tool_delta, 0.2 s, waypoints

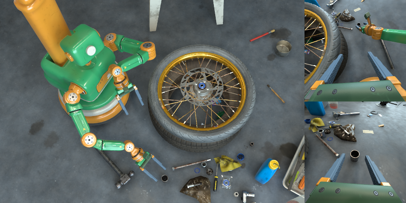R -77 1756 369, 65 57 -50, -61 0 -79, 64. L -191 1540 656, 31 82 -49, -84 -1 -55, 80. Camera 1822, -6 91 41, 100 6 0

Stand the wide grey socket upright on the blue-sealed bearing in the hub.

R490499529501501499500 L500500500
